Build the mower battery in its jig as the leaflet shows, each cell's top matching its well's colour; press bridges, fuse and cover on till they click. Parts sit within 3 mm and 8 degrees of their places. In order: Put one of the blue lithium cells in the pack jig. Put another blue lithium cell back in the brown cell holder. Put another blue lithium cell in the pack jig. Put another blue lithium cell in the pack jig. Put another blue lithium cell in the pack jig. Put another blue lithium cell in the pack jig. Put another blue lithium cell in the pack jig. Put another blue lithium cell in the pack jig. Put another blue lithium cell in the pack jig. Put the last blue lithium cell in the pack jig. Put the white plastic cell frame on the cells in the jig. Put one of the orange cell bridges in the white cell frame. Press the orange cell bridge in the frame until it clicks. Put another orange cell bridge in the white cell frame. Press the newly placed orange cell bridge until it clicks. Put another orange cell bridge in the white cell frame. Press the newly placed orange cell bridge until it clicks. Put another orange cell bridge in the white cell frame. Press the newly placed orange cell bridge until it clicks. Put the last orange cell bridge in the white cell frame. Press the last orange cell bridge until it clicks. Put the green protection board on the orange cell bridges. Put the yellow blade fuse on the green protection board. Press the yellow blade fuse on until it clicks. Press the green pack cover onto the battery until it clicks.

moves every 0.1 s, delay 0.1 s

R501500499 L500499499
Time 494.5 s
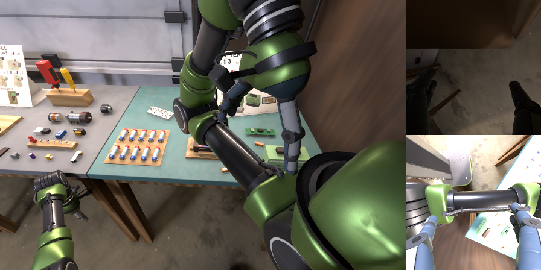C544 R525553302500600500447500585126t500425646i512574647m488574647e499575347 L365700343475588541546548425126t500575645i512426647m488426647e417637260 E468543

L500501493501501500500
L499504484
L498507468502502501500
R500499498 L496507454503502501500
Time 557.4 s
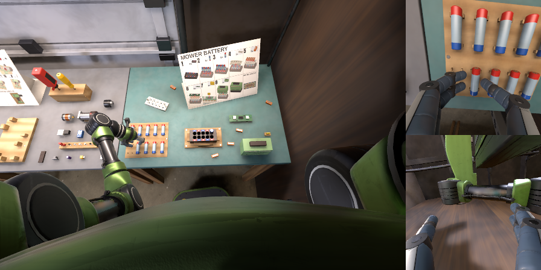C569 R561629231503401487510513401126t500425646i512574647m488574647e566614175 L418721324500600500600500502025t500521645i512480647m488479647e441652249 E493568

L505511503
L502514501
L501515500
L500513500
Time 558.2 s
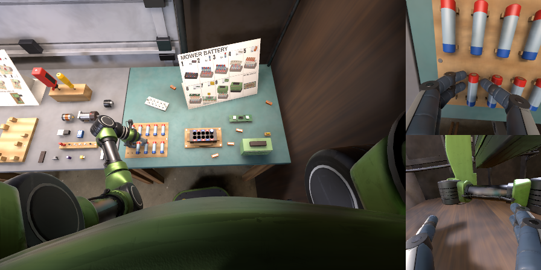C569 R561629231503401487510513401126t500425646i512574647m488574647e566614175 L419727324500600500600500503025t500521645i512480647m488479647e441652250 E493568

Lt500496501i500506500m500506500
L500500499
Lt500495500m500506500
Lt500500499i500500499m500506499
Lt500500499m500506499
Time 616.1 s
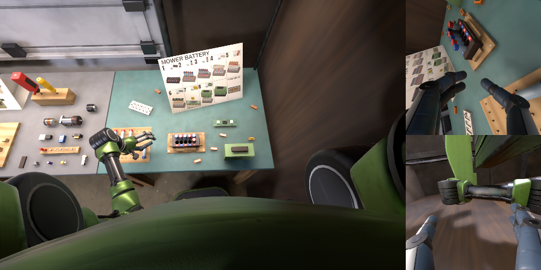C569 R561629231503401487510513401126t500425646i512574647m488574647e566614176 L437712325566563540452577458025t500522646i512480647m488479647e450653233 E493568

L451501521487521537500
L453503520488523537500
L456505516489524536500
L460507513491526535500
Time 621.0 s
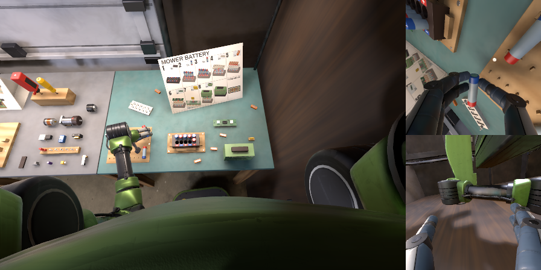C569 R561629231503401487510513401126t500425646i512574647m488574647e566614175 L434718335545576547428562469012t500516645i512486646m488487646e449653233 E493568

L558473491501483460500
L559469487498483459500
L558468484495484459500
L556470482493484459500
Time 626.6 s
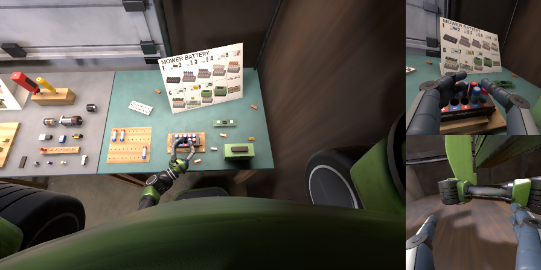C569 R561629231503401487510513401126t500425646i512574647m488574647e566614176 L482705321523505597597491478025t500522645i512480647m488480647e443647206 E493568

L469494533475505503500
L464503531469504504500
L459511526463503505500
L452516515459500506500
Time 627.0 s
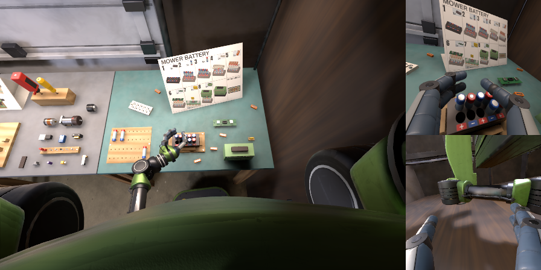C569 R561629232503401487510513401126t500425646i512574647m488574647e566614176 L473703331528530591596488475025t500522645i512480647m488480647e452648210 E493568

L445519503456497506500
L437517488454494507500
L433514478454492507500
L433512471455492509500
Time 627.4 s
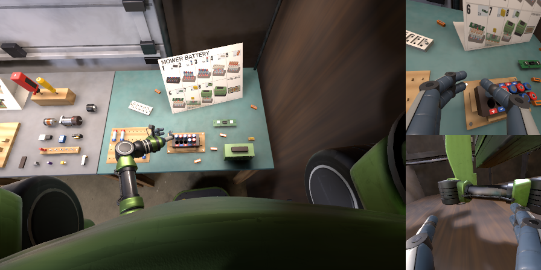C569 R561629231503401487510513401126t500425646i512574647m488574647e566614175 L455709333524571566597483483025t500522645i512480647m488480647e454651221 E493568

L438512469456493511500
L450513473458493513500
L464514479463494513500
L479517488474496510500
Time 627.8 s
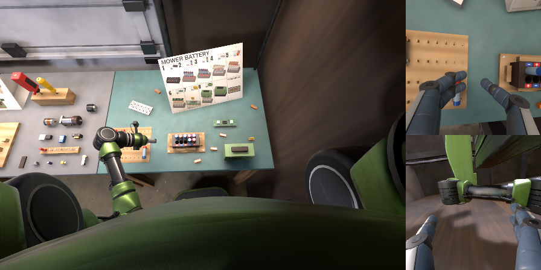C569 R561629231503401487510513401126t500425646i512574647m488574647e566614176 L434714322510597524599490499025t500522645i512480647m488480647e450653233 E493568

L491519494485498507500
L497515497493499503500
hold
hold
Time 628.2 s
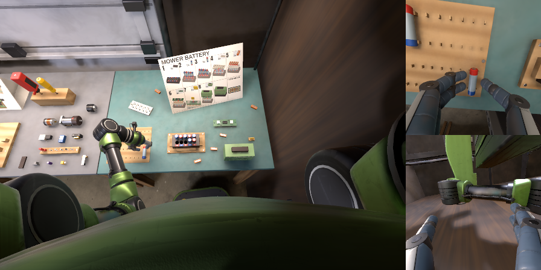C569 R561629231503401487510513401126t500425646i512574647m488574647e566614175 L428720318500600501600500504025t500522645i512480647m488480647e447653240 E493568

hold
L501500501
hold
hold
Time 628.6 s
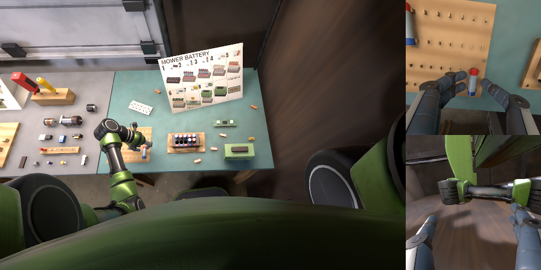C569 R561629231503401487510513401126t500425646i512574647m488574647e566614175 L428721318500600500600500504025t500522645i512480647m488480647e446653240 E493568

hold
L500500500
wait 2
L500508500500501501500
L500515501
L500519501
L500517500
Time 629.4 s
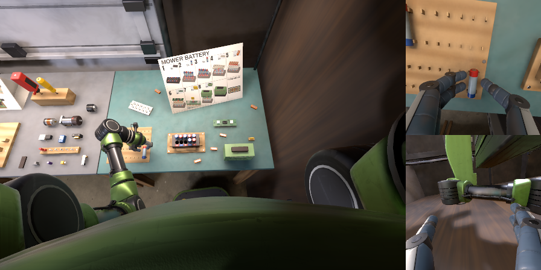C569 R561629231503401487510513401126t500425646i512574647m488574647e566614175 L428723318500600500600500504025t500522645i512480647m488480647e446653241 E493568

L500511499
hold
hold
hold
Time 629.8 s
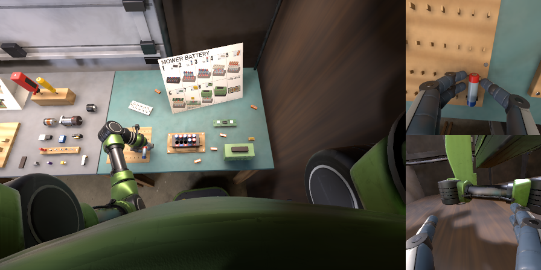C569 R561629231503401487510513401126t500425646i512574647m488574647e566614175 L428727318499600500600501503025t500522645i512480647m488480647e446653241 E493568

hold
Lt500496500i500504500m500504500
Lt500495500i500505500m500505500
Li500505500m500505500
Lt500501500i500500499m500505500
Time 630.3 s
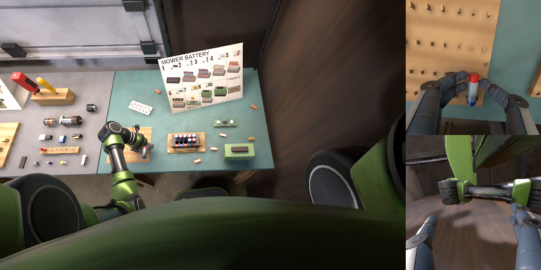C569 R561629231503401487510513401126t500425646i512574647m488574647e566614175 L428727318500600500600500503020t500520645i512482647m488482647e446653241 E493568

Lt500501500m500505500
Lm500505500
Lt500495499i500504499m500502499
Lt500488496i500509498m500506497
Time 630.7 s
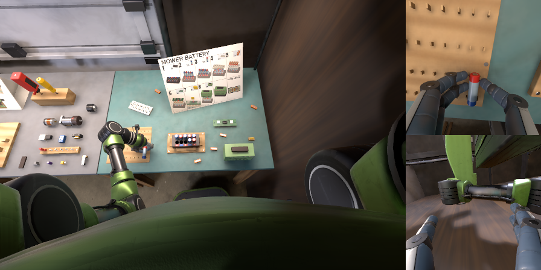C569 R561629231503401487510513401126t500425646i512574647m488574647e566614175 L428727318499600500600501503019t500520646i512482646m488486647e446653241 E493568

Lt500482493i500513496m500511495
L500499500t500488495i500509497m500508496
L500498500t500490496i500510497m500511495
L500496500t500490496i500510497m500514495
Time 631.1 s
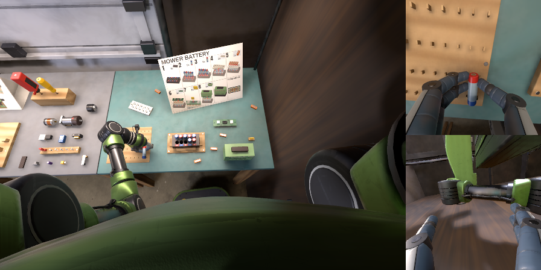C569 R561629231503401487510513401126t500425646i512574647m488574647e566614176 L428727318499600500600501503012t500515644i512485646m488486647e446653241 E493568

L501491501501500500500t500488495i500511496m500514494
L504486502503501499500i500511496
L514480503511505497500m500514494
L527477505520509494500
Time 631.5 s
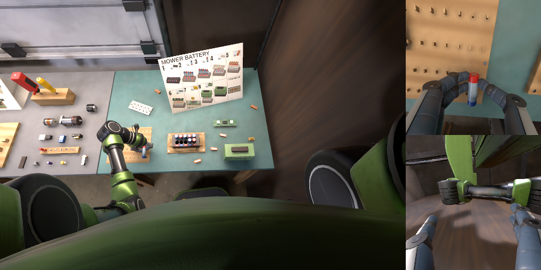C569 R561629231503401487510513401126t500425646i512574647m488574647e566614175 L428725318500600501600500503012t500515644i512485646m488486646e447653240 E493568

L544475508528512492500
L556474511531514490500
L565473511532514490500
L567473510532514490500
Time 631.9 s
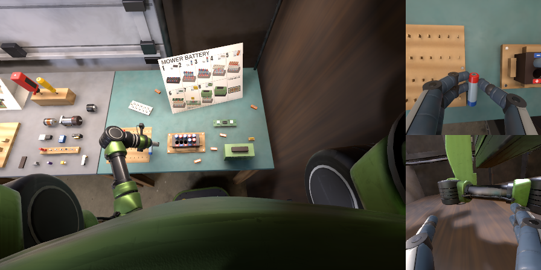C569 R561629231503401487510513401126t500425646i512574647m488574647e566614175 L441717321509596528599493490012t500515644i512485646m488486646e451652229 E493568

L563475504535511489500
L555478498538507487500
L544484492539502485500
L534490490539499484500
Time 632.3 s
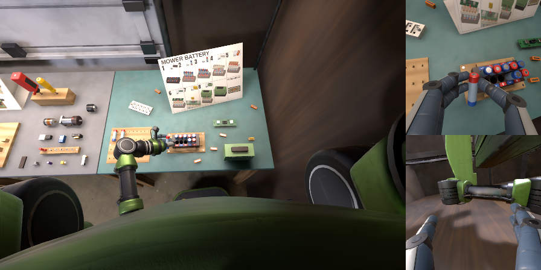C569 R561629231503401487510513401126t500425646i512574647m488574647e566614175 L463708324526576560596489473012t500515644i512485646m488486646e454650215 E493568

L527494489538496485500
L523496489537493487500
L520497490534491491500
L517499492531490494500
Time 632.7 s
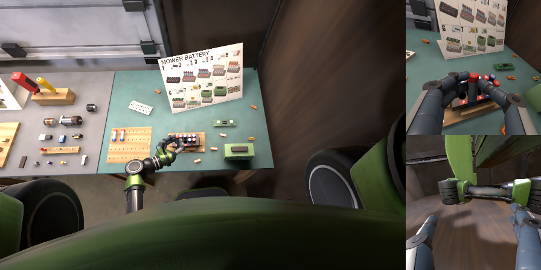C569 R561629232503401487510513401126t500425646i512574647m488574647e566614176 L474703322534537586594486469012t500515644i512485646m488486646e455646204 E493568

L512502497526490497500
L509506501520491499500
L506510508513493501500
L505513512t500488496i500512495
